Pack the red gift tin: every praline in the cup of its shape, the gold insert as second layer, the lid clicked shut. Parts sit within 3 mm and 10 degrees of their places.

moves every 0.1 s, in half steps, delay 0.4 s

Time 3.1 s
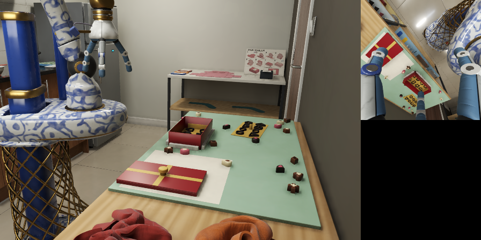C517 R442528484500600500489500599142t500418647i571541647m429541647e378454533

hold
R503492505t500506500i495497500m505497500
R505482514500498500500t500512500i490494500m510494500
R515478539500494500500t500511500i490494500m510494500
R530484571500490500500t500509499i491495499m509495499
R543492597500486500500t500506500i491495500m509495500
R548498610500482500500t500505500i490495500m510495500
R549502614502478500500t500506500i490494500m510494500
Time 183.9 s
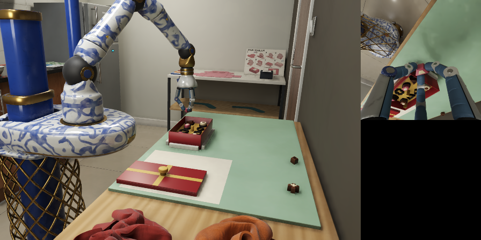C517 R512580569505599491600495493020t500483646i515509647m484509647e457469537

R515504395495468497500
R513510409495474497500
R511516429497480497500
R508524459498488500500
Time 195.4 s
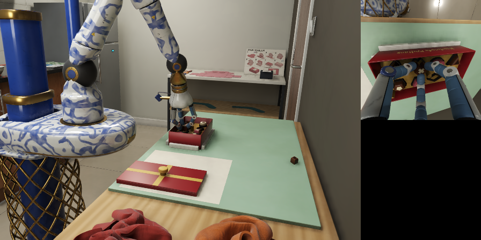C517 R507586526512597522571476566021t500481647i515508647m484510647e456459495

R498504500
R498506500
R500504500
hold
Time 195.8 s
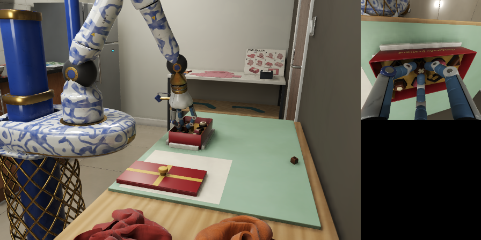C517 R507587525512597522570476568021t500481647i515508647m484510647e457459494

hold
Rt500503499i497499499m502497499
Rt500501500i499500500m501499500
Rt500499500i501500500m499500500
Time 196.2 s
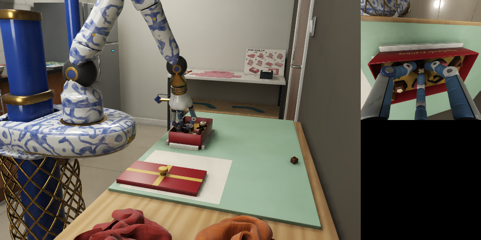C517 R507588525512597522570476568021t500481647i515508647m484510647e457460494

Rt500499500i501501500m499501500
Rt500498500i502501500m498501500
Rt500497500i503502500m498501500
Rt500497500i503502500m497502500
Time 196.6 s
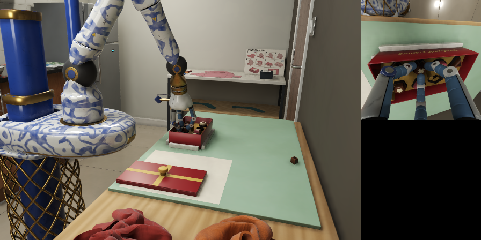C517 R507588526512597522570476568022t500480647i515509647m483510647e457460494

Rt500499500i503502500
Rm499501499
hold
R500496500
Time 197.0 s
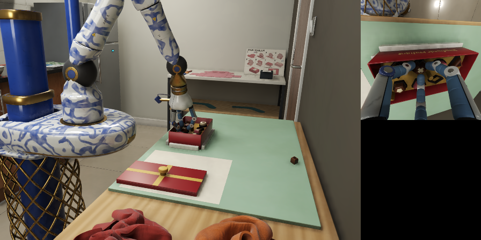C517 R507588526512597522570476568027t500477647i518510647m481511647e457460494

R500484500
R502470499
R507458497
R514456493500502500500
R540466479498508501500
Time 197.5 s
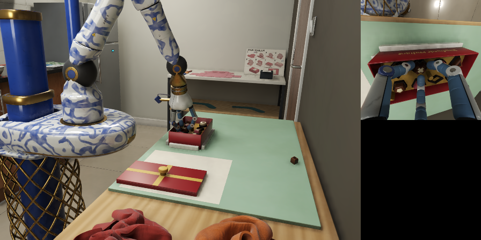C517 R507588526512597522570476568030t500477647i520511647m480512647e457460494

R570478463498516501500
R592488452496524501500
R599492445496530499500e544524504
R602496444494536499500e549528510
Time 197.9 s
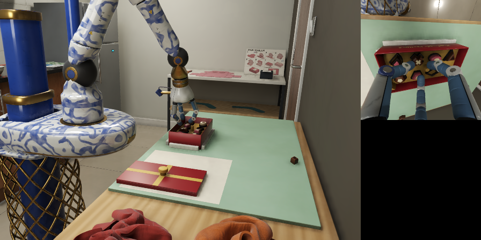C517 R508580525512597522570476567030t500477647i520512647m480512646e451456495

R604500442493540496500
R604500442493540496500
R602502444495542495500
R602504442496542493500
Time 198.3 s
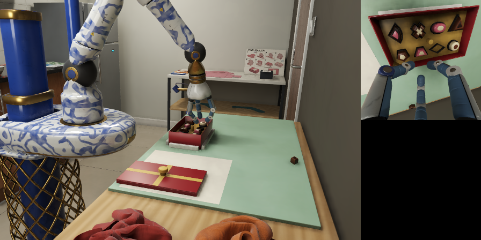C517 R526576515514597517580478555030t500477647i520512647m480512646e458460495

R604504442496542493500
R604504442496542491500
R604506444496542491500
R604508442496542489500
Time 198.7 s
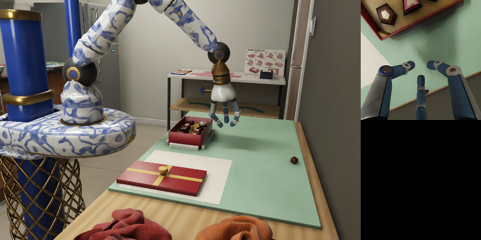C517 R548576503519598508593479530030t500477647i520512647m480512646e470468496

R606512445496540489500
R604518444499538487500
R596526449499534487500
R576538458498526489500
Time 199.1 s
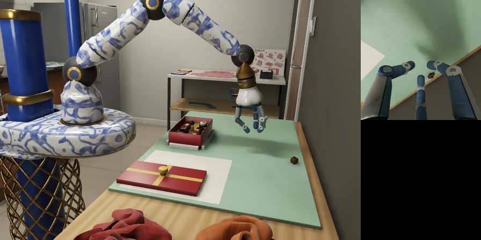C517 R570576490525597499597475501030t500477647i520512647m480512646e482480497

R554544472498518491500
R530540485499512494500
R512532495
R502516499
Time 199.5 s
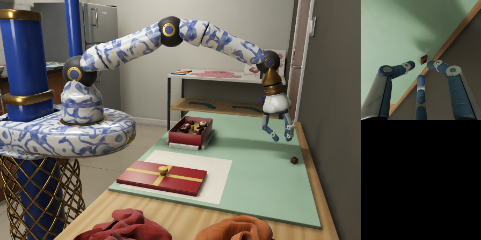C517 R592580478530595491592469475030t500477647i520512647m480512646e495502496

hold
R500500500
hold
R500500502
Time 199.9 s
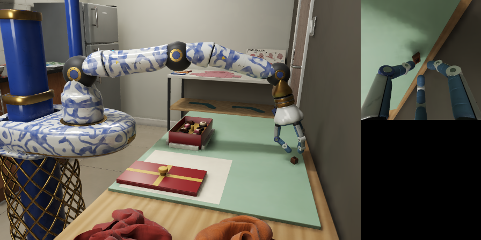C517 R599588474531594487588466467030t500477647i520512647m480512646e499518494

R500504502500496500500
R500512502500492500500
R498520501500492498500
R498524501
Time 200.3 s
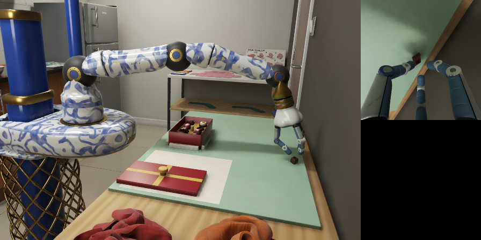C517 R599589474532594487588465467030t500477647i520512647m480512646e499518494

R500522502500498500500
R500520500
R500510500
hold
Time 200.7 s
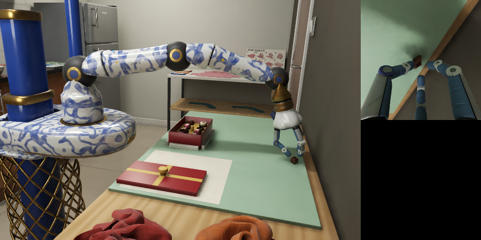C517 R599591475533594489589465470030t500477647i520512647m480512646e499518493

R500500500
hold
Rt500504499i497498499m502498500
Rt500506499i495497499m504497500
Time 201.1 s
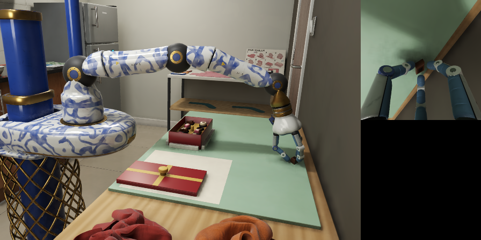C517 R599595475533594489589465471030t500477647i520512647m480512646e499519493

Rt500506500i495497500
Rt500505500i496498500m504498500
Rt500499500i498499500m504498500
Rt500502498i496498498m504498498
R500498500
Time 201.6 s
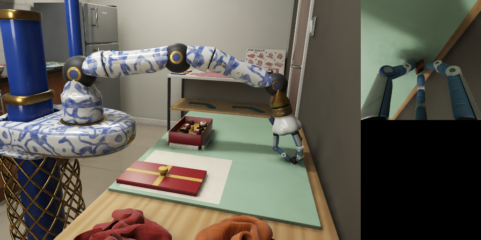C517 R599595475533594489589465471025t500480646i518510647m481511647e499520493

R500486500t500503499i497498498m502498498
R498472501i498498499
R483462512i499498499
R463460526t500503499
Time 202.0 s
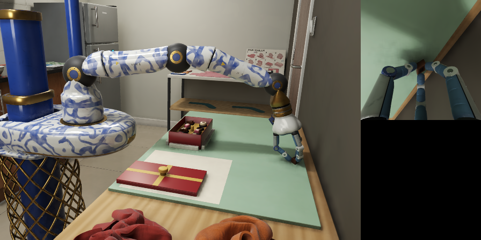C517 R599595475533594489589465471020t500482647i516509647m484509647e499519493

R434470544
R412486557
R410504559
R424520550
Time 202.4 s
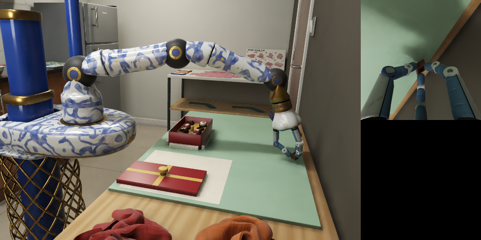C517 R598590476533594489589465471019t500482646i515509646m484509646e498513494

R451532532
R476538515
R491534504
R498522500
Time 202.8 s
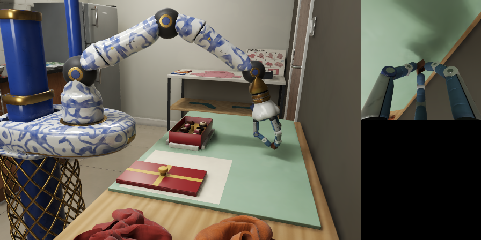C517 R582587487534593489589464471019t500482646i515509646m485509646e489491503

R500508500
Rm500498500
R500500500
hold
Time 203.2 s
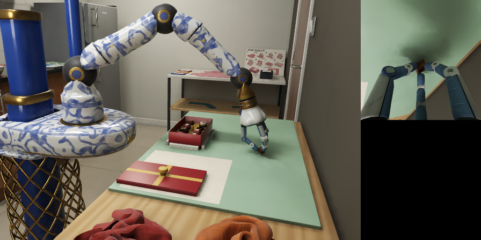C517 R575594491533594489589465471019t500482646i515509646m485509646e488489506

Ri499498500
Rt500501500i500499500m500499500
Rt500499500i501500500m500501500
Rt500498500i501501500m499501500
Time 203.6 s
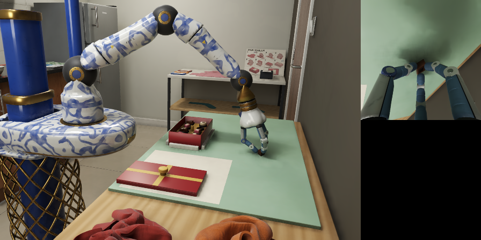C517 R575595491533594489589465471019t500482646i515509646m484509646e488490506

Rt500498500i502501500m498501500
Rt500497500i503501500m497501500
Rt500497500i503501500
Ri502501500
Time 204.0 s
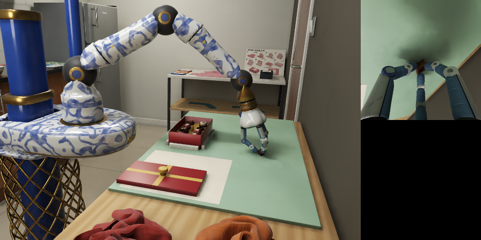C517 R575595491533594489589465471020t500482647i515509646m484509646e488490506

Rm499501500
R500500500501500502500i501501500
R502500500502500509500
R504502499504500517500
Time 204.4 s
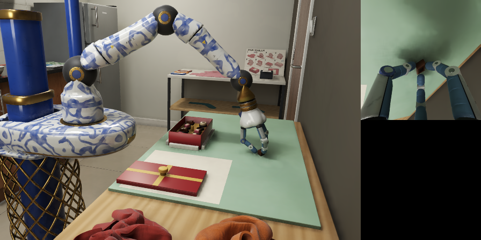C517 R575595491533594489589465471026t500479647i518510646m482510646e489490506

R506502499509498525500
R507502497512498529500
R507502496511500531500
R507504497508500527500
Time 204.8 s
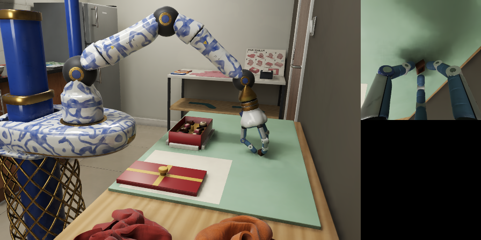C517 R575596491529595490591470471028t500477647i519511646m481511646e489491505

R504502501508498520500
R500500500
R500500498501500504500
hold
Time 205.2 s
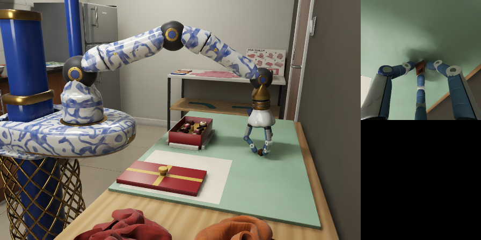C517 R576596491508600497595492470029t500477647i519511646m481511646e495502500

R500500500
Rt500503500i498499500m502499500
Rt500505500i496498500m504498500
Rt500505500
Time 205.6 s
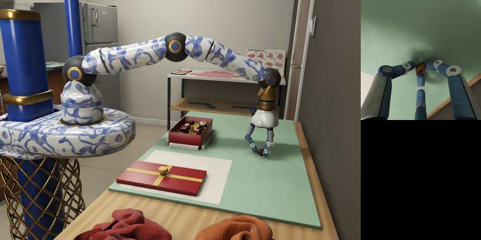C517 R576596491500600500596499471029t500477647i519511646m481511646e498511498

Rt500505500i496498500m504497500
Rt500500499i496497500m500499500
Rt500503498i496498498m504497498
R500498500i497498498
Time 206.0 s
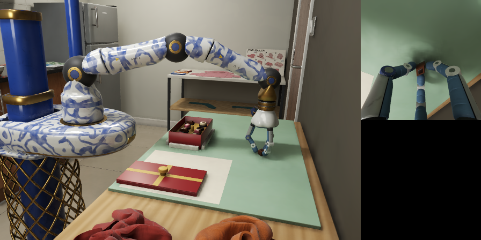C517 R576596491500600500596499471024t500481647i517510647m483510647e498511498

R500486500i498499498m504498498
R498470501
R490450508
R475436521i498498499
R448440545
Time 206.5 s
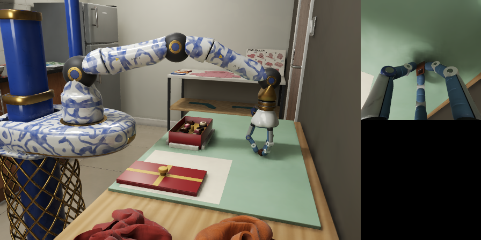C517 R576596491501600500596499471021t500481646i515509647m483510647e498511498

R423454566
R408470577
R404480582
R404488584
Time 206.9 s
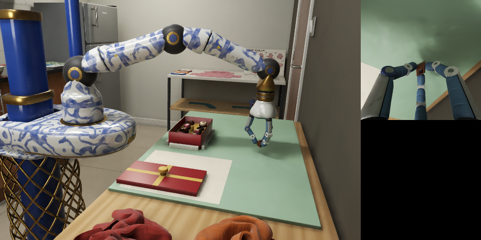C517 R574587493501600500596499471021t500482646i516509646m484510647e495502499

R402494584500498502500
R402498582
R407502581
R417508571
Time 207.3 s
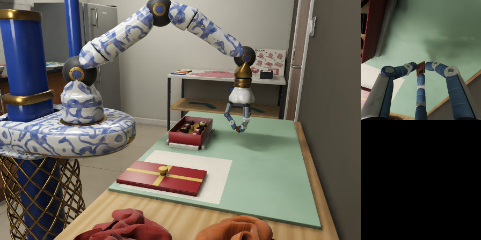C517 R556580508501600500596498470021t500482646i516509646m484510646e482481508

R431514558
R456524537502500500500
R479532518
R493530504
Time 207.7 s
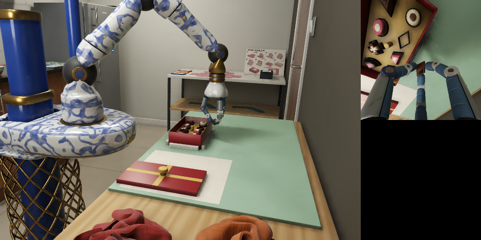C517 R535579526502600499596498471021t500482646i516509646m484510646e469469515

R498520501i497499499m502497499
R500510500
hold
hold
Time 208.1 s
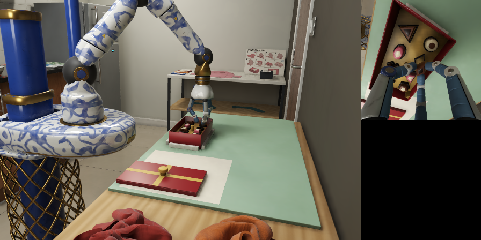C517 R525584535502600500596498471021t500482646i516509646m484510646e465467519

hold
R500500500500496500500
R500502502500494500500
R500504502
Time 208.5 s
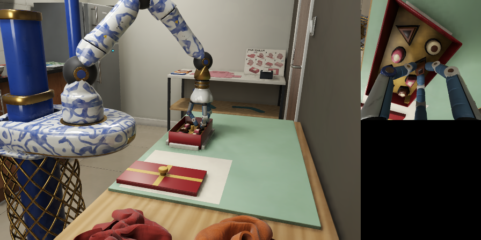C517 R525587535501600500596499471021t500482646i516509646m484509647e467469520

R500506500500498500500
R500506500
R500506500
hold
